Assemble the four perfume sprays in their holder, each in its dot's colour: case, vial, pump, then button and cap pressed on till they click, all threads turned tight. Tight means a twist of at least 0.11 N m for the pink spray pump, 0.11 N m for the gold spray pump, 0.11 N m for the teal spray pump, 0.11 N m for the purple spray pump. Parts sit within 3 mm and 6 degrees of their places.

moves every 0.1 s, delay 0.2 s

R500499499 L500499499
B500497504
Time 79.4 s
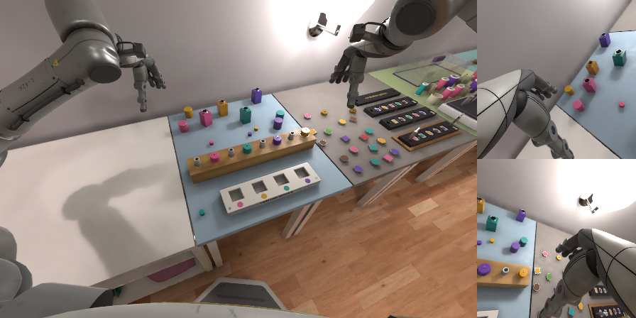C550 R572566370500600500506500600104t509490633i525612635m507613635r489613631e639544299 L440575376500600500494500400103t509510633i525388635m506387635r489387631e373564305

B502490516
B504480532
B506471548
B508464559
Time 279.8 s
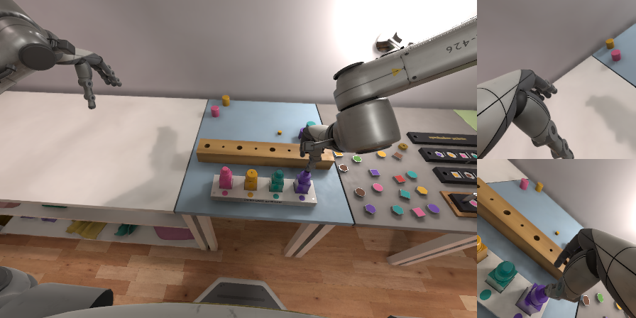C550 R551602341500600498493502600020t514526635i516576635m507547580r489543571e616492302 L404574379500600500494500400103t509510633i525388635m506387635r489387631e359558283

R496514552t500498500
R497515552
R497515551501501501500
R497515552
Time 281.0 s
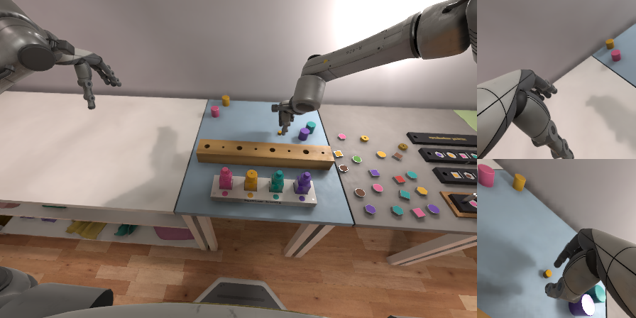C550 R546622397500600499496501600019t515526634i516576635m507547580r489543571e595514325 L404574378500600500494500400103t509510633i525388635m506387635r489387631e359558282

hold
hold
R501506499t500503500
R501513499t501506500i500496500
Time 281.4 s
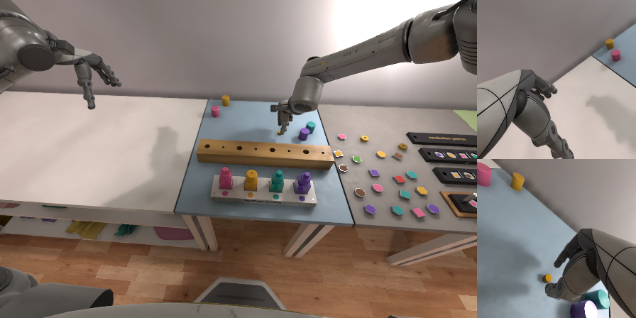C550 R545623399500600499496501600019t515526634i516576635m507547580r489543571e594516326 L404574378500600500494500400103t509510633i525388635m506387635r489387631e359558282

R501515499
R500511499501500500500t501505500i500496500
R500506499t501504500i500496500
Rt501504500i500496500
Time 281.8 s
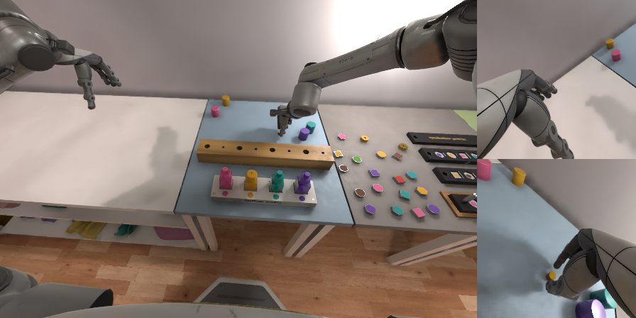C550 R546628399500600499496501600012t515532634i516573635m507547580r489543571e593519327 L404574378500600500494500400103t509510633i525388635m506387635r489387631e359558282

Rt501504500i501496500
Rt501504500i501496500
Rt501504500i501496500
Rt501504500i500496500
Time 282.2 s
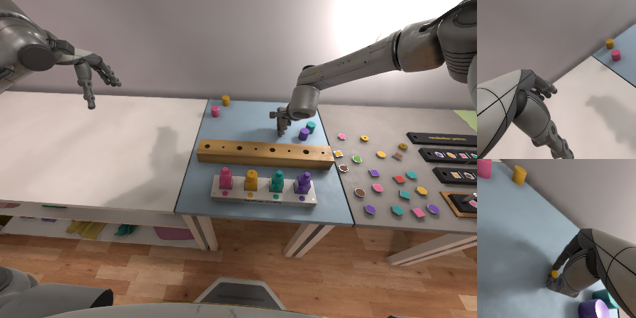C550 R545629399500600500496500600005t516536634i517569635m507547580r489543571e593520328 L404574378500600500494500400103t509510633i525388635m506387635r489387631e359558282

R501498498t500501499i499499499
R500492496t500505498i500495498m500500499r500500499
R498485493t501510497i501491497m500500496r500500497
R493479484t501511496i502490497
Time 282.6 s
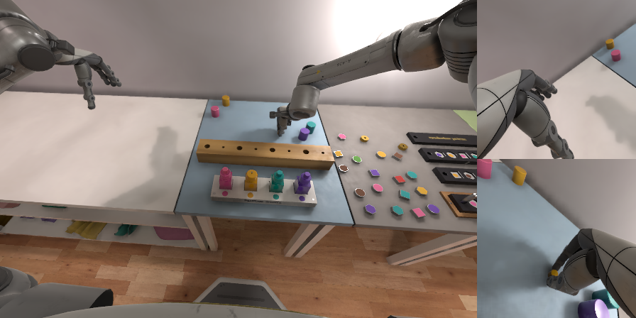C550 R545628399500600500496500600003t516538634i517567635m507547580r489543571e593520328 L404574378500600500494500400103t509510633i525388635m506387635r489387631e359558282

R488476473t501511497m500500496r500500497e498477493
R483476463t500510497m500500497r500500497e496472491
R480478457t500510497i501490497m500500497r500500497e495474491
R478480453t500510497m500500497r500500497e494477492
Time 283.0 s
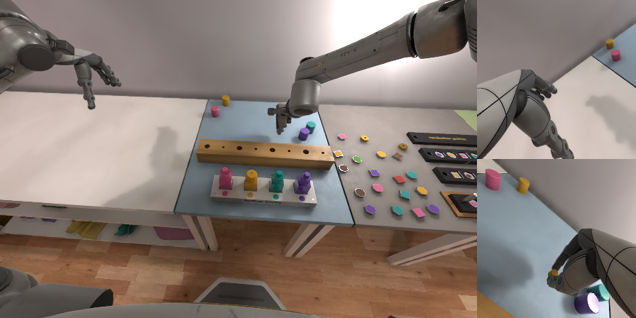C550 R542620391500600501496499600001t517540634i517566635m507547576r489543568e594513325 L404574378500600500494500400103t509510633i525388635m506387635r489387631e359558282

R478480453t500510497m500500497r500501497e493480493
R477480453t500510497m500500497r500501497e492479493
R478480453t500510497m500500497r500501497e489480493
R478480452t500510497m500500497e487480493
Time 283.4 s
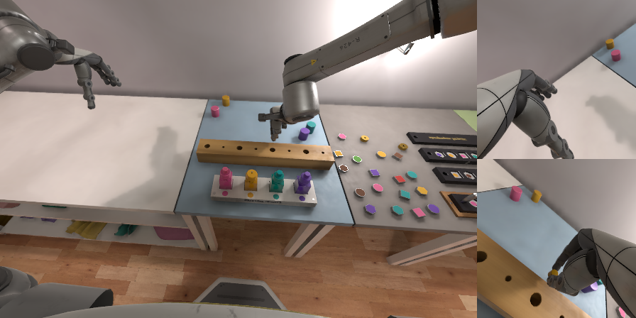C550 R533611373500600501496499600001t517539634i517566635m507547572r489544564e592502321 L404574378500600500494500400103t509510633i525388635m506387635r489387631e359558283

R478481452t500510497m500501498r500501498e485481494
R477482452t500510496m500501498e482483495
R477485453t500510496r500502499e479486497
R479490455t500510497e477489499
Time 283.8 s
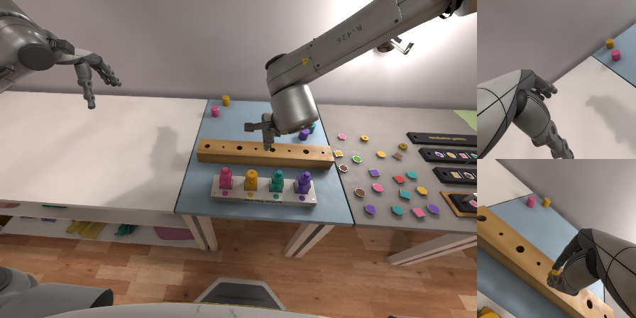C550 R524604354500600501496499600001t517539634i517566635m507548569r489545561e588493318 L404574378500600500494500400103t509510633i525388635m506387635r489387631e359558283

R481494459t500510497e475492501
R484499467t500510497e478497503
R489502476t500510497e482501503
R495502486t500510497e490502502
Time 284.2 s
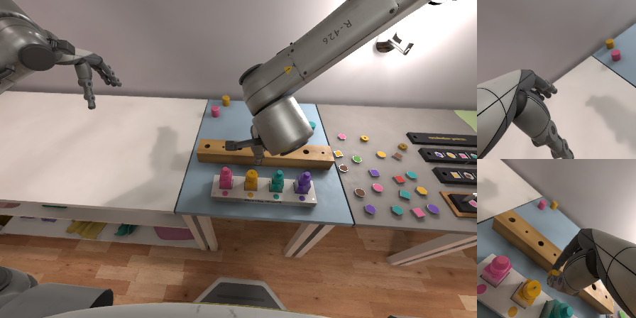C550 R516600337500600501496499600001t517539634i517566635m507548568r489547560e579488317 L404574378500600500494500400103t509510633i525388635m506387635r489387631e359558283

Rt500510497e497501501
Rt500510497
Rt500510497
R500501499t500510497
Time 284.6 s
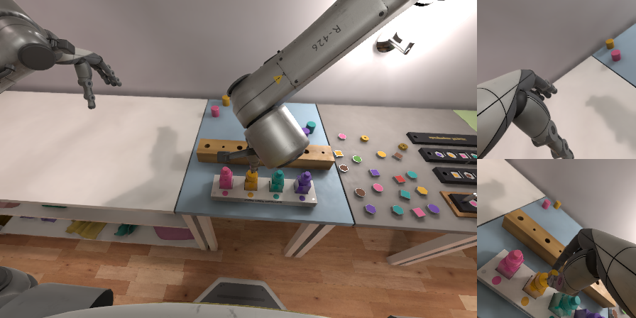C550 R514600332500600500496500600001t517539634i517566635m507548568r489547560e574488317 L404574378500600500494500400103t509510633i525388635m506387635r489387631e359558283

R500505498t500510497
R500509497t499510497
R501509497t499510497
R501507498t499510497
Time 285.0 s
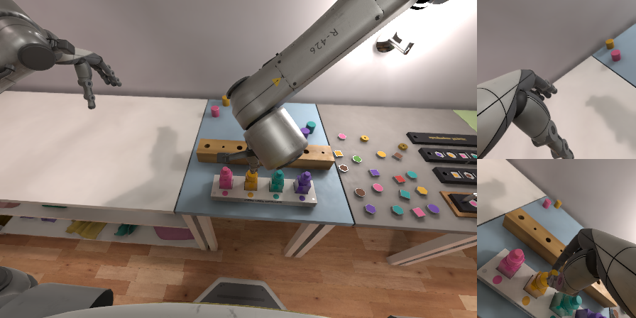C550 R514602332500600500496500600001t517539634i517566635m507548568r489547560e573488318 L404574378500600500494500400103t509510633i525388635m506387635r489387631e359558283

R501506499t499510497
R501506499t499510497
Rt499510497
Rt499510497
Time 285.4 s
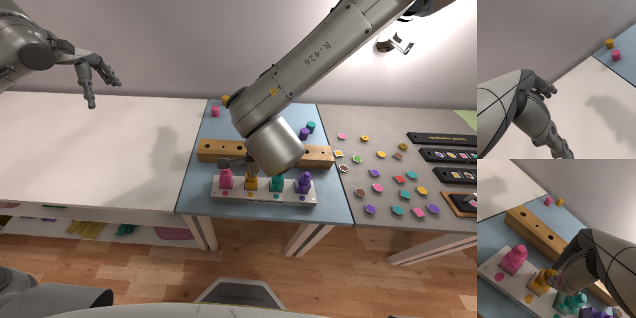C550 R514605332500600500496500600001t517539634i517566635m507548568r489547560e572491320 L404574378500600500494500400103t509510633i525388635m506387635r489387631e359558283

Rt499510497
Rt499510497
Rt499507498i501493498
Rt500503499i501498499
Rt500499500i500501500
R501500499500499500500
Rt500499500i500501500
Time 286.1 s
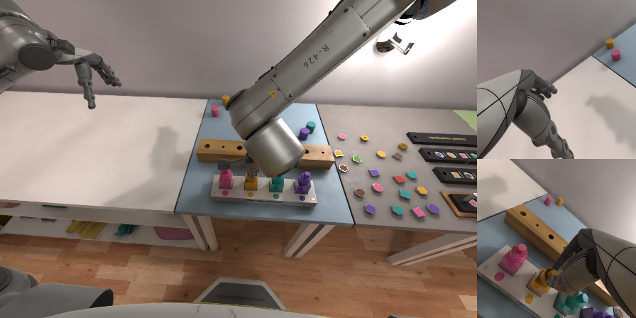C550 R514606332500600500496500600002t517539634i517566635m507548568r489547560e572492320 L404574378500600500494500400103t509510633i525388635m506387635r489387631e359558283

Rt500499500i500501500
R501499499500499501500t500497500i500503500
R501498499t499491500i500507500m500499504r500499503
R501495499t498489500i499508501m500499506r500499505
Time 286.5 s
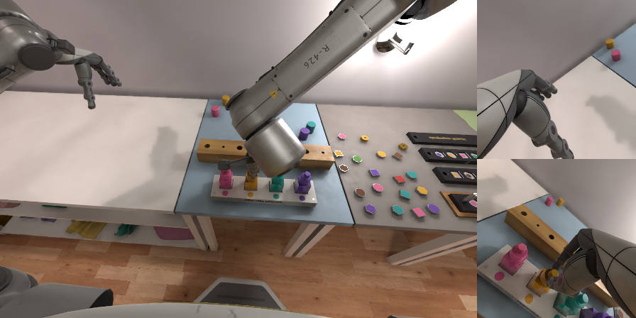C550 R514606332500600500495500600005t516537634i517568635m507548568r489547560e572492320 L404574378500600500494500400103t509510633i525388635m506387635r489387631e359558283

R501490499m499500506r500499506
R500486501i499502500m499500507r500499506
R500488508m500500503r500499505
R500494513i500499500m500500502r500498504
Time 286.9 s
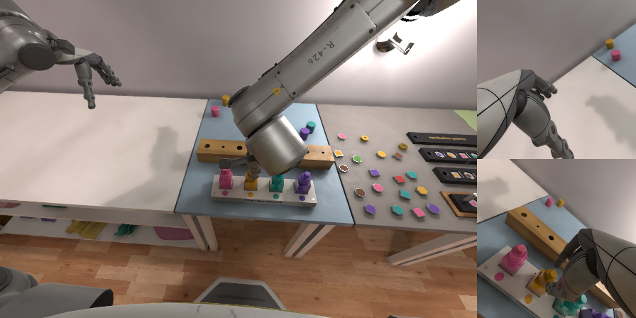C550 R514604332500600500494500600018t515527634i516576636m507547573r489546565e573491319 L404574378500600500494500400103t509510633i525388635m506387635r489387631e359558283

R500500516m500500502e501501501
R499505514m500499503
R500508508m500500502r500500501
R500510501m500500502
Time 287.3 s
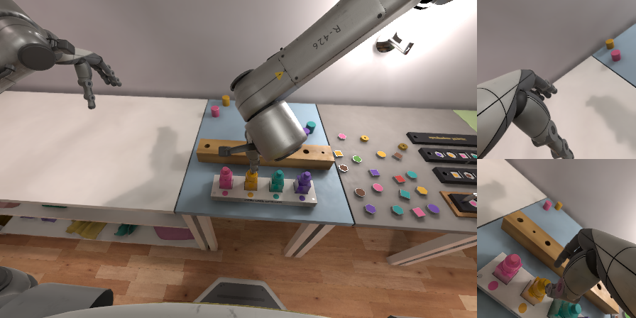C550 R513601337499600500494500600020t514526634i516576636m507547577r489544571e575489318 L404574378500600500494500400103t509510633i525388635m506387635r489387631e359558283

R501511499
R502513500t500502500
R501515500
R501516500t500501501
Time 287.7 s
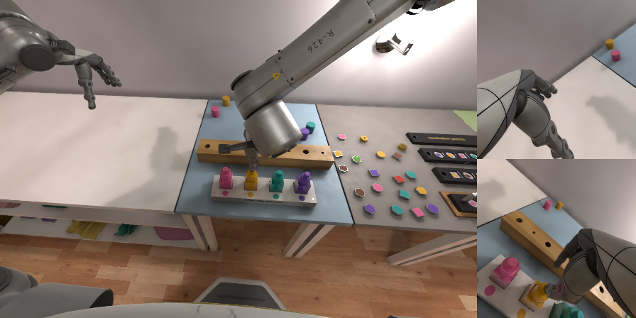C550 R513603339499600499494501600020t514525634i516576636m507547579r489544571e575491320 L404574379500600500494500400103t509510633i525388635m506387635r489387631e359558284

hold
hold
Rt500501502
R501511500503500499500
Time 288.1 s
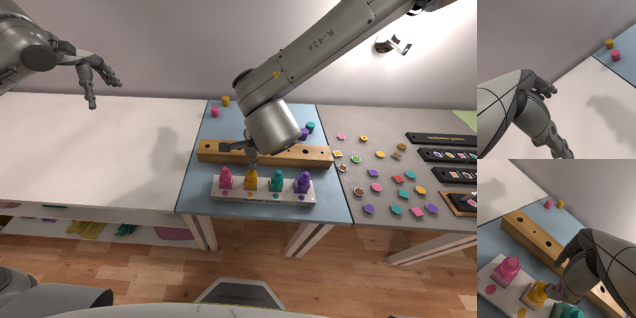C550 R512604340499600498493502600020t515525633i516576636m507547580r489544571e575491320 L404574379500600500494500400103t509510633i525388635m506387635r489387631e359559284

R502503500
R506495504
R514487510
R519482514
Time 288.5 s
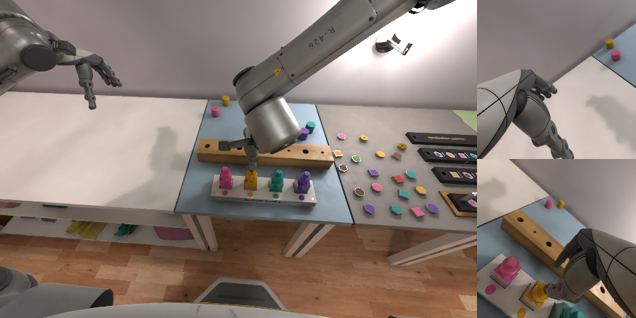C550 R513603339500600497493503600020t514525635i516576636m507547580r489544571e576490320 L404575379500600500494500400103t509510633i525388635m506387635r489387631e359558284

R519482513
R513488510t500499499
R506494505
hold
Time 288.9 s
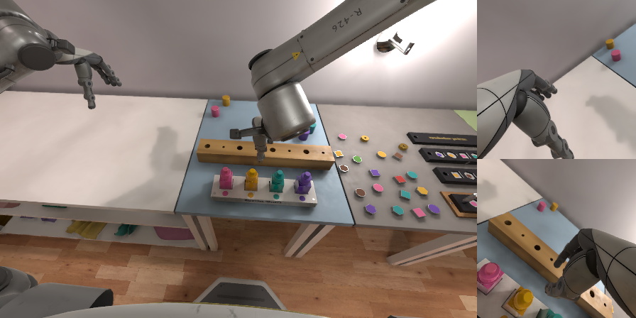C550 R519597344500600499493501600019t514526635i516576636m507547580r489544571e584487315 L404574378500600500494500400103t509510633i525388635m506387635r489387631e359558283

hold
hold
B500502500
B502510500
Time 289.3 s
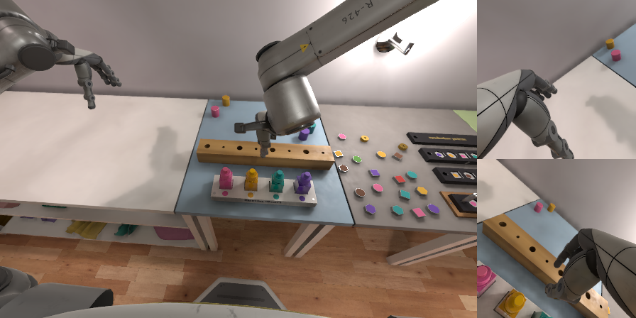C550 R520596346500600500493500600020t514525634i516576636m507547580r489544571e586486314 L404574378500600500494500400103t509510633i525388635m506387635r489387631e359558283

B504522500
B507534500
B508544500
B510553500
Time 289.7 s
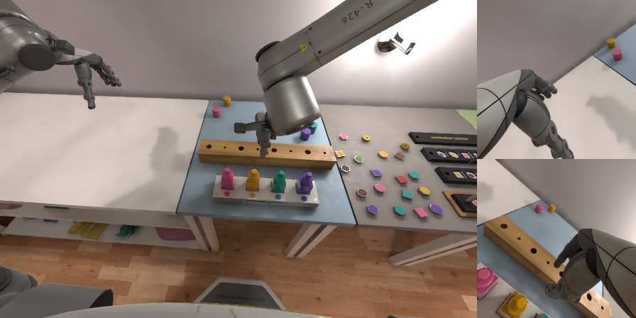C550 R519596346499600500493500600020t514525634i516576636m507547580r489544571e584487315 L403574379500600500494500400103t509510633i525388635m506387635r489387631e357558283

B511559500
B512563500
B512564500
B512564500
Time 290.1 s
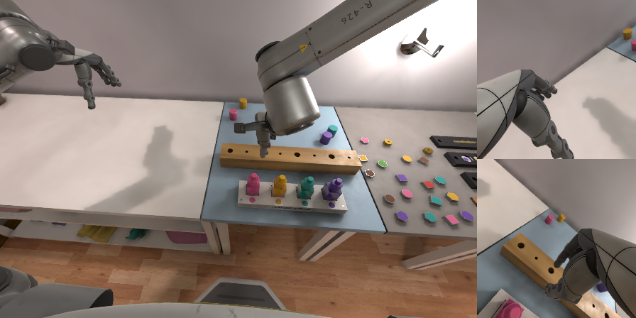C550 R520596346500600500493500600020t514525634i516576636m507547580r489544571e585487314 L404574378500600500494500400103t509510633i525388635m506387635r489387631e359558283

B512561501
B511556501
B509548500
B507540500
